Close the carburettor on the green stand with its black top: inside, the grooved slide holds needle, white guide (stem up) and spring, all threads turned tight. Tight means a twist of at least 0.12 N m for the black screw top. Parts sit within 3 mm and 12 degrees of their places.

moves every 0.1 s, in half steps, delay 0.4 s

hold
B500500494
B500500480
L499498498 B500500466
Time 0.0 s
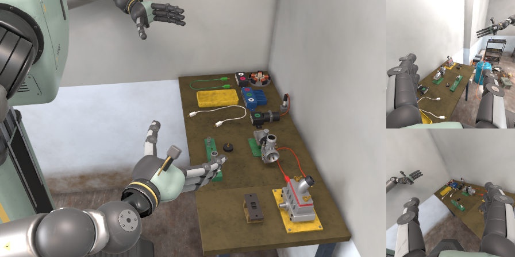C539 R492621386542514590583534456126t500425645i523574647m500574647r477574647e385624322 L471623533562508422422516439126t500576645i523426647m500426647r477426647e353621561

R499500498 L499498498 B500500463
B500500471
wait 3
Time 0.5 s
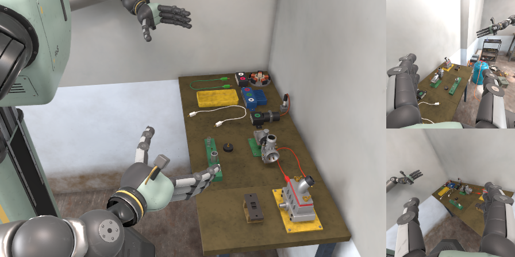C539 R487621377550514586579534449126t500425645i523574647m500574647r477574647e375624323 L478623526555508417417515446126t500576645i523426647m500426647r477426647e363621564

R498498501
hold
hold
hold
Li500497499r500497499
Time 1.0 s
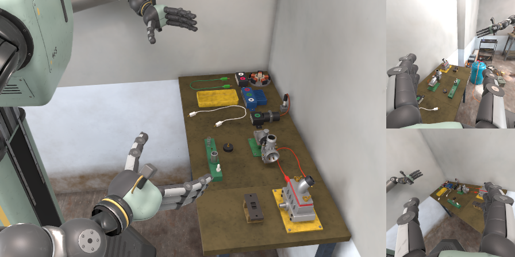C539 R485621375552514585578534447126t500425645i523574647m500574647r477574647e373624323 L480623524554508416416515448126t500576645i523426647m500426647r477426647e366621564

Li500489495r500489495
Li500480489r500480489
Li500481489r500481489
Li500484489r500484489
Li500489491r500489491
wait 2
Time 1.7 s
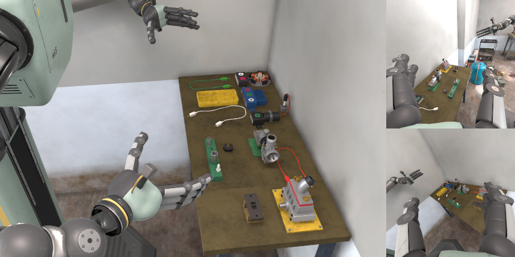C539 R485621375552514585578534447126t500425645i523574647m500574647r477574647e373624323 L480623524554508416416515448126t500576645i523408638m500426647r477408638e366621564

L502506495503500501500t500499500m500501500
L510518486504500505500t500496500m500504500
L518534472508498510500t500493500m500508500
L526548461513498512500t500490500m500509500
L533558450516496515500t500489500m500510500
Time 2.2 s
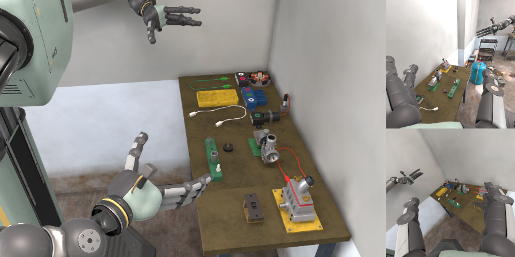C539 R485621375552514585578534447126t500425645i523574647m500574647r477574647e373624323 L480624523554509416416515448126t500575645i523397629m500426647r477397629e366621564

L537564444517496517500t500491500m500510500
L538566442517496517500t500493500m500511500
L539564443517496517500t500494500m500511500
L540566441517496517500t500494499m500511500
L540566441519496517500t500493499m500511500
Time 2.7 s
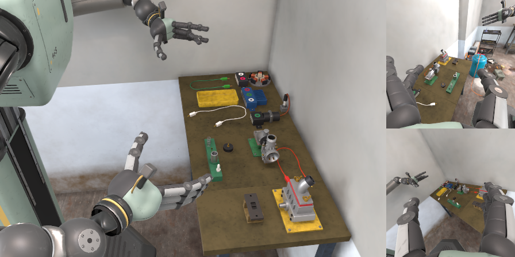C539 R485621375552514585578534447126t500425645i523574647m500574647r477574647e373624323 L488638512553525419415511448104t500562646i523397629m500440647r477397629e374622567

L538566442519494517500t500493499m500511500
L537566444519494517500t500492500m500511500
L537570444517494517500t500491500m500512500
L535572445519494519500t500491500m500512500
L532576448522492520500t500491500m500512500
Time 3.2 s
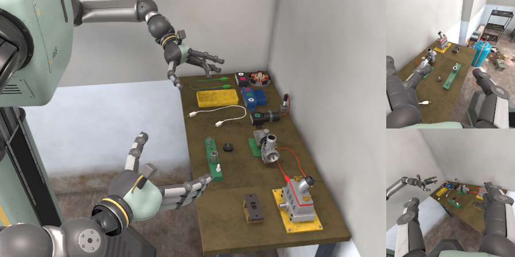C539 R485621375552514585578534447126t500425645i523574647m500574647r477574647e373624323 L499657497550546426416506447078t500553645i523397629m500457647r477397629e391627569

L531576455522492520500t500491500m500512500
L523574464522494520500t500491500m500512500
L516566475521494518500t500489500m500506500
L509550484516494514500t500489500m500506500
L503530490509496507500t500488500
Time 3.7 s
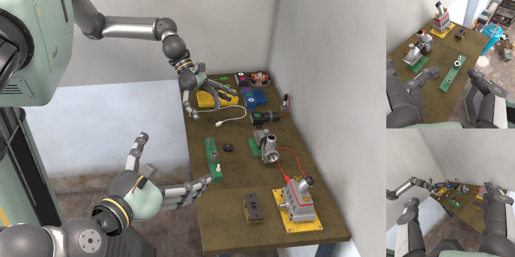C539 R485621375552514585578534447126t500425645i523574647m500574647r477574647e373624323 L508678483544566440418501442049t500541645i523397629m500475647r477397629e411637560

L499512498t500488500
Lt500488500
Lt500493498i500502502m500512496r500502502
Lt500499500i500500501m500500499r500500501
Lt500498500m500498500
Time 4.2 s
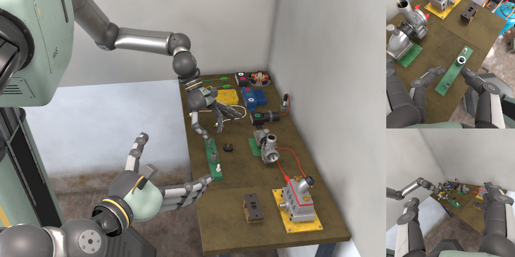C539 R485621375552514585578534447126t500425645i523574647m500574647r477574647e373624323 L511690479538577450421500439024t500526645i523397629m500484647r477397629e420641553

Lt500497500
Lt500497500
Li500498498r500498498
Li500498498r500498498
hold
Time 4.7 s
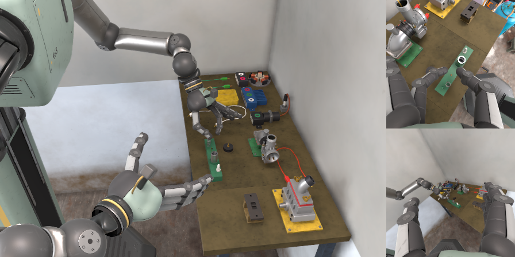C539 R485621375552514585578534447126t500425645i523574647m500574647r477574647e373624323 L511690479539577450421500439016t500520645i523398630m500486646r477398630e420641553

hold
L494510502501500502500
L492524503
L491538503i500497497r500497497
L491546503
L492544503
L496536501
L497528499
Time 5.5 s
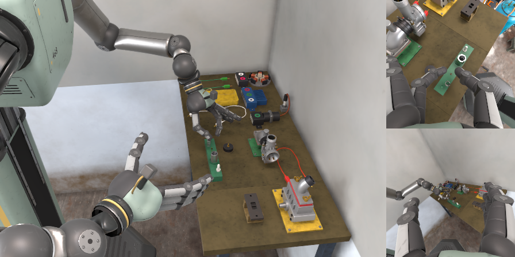C539 R485621375552514585578534447126t500425645i523574647m500574647r477574647e373624323 L510693479538578450420500439014t500517645i523399631m500485646r477399631e419642553

L500522500
L500518500
L498516501
L498508501
hold
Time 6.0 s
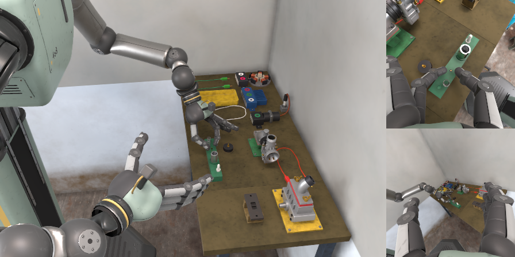C539 R485621375552514585578534447126t500425645i523574647m500574647r477574647e373624323 L509704479538578450420500439014t500517645i523399631m500485646r477399631e416644551

hold
L497502503
L495500504t500500501i500498498m500501501r500498498
Lt500496501m500504501
Lm500505500
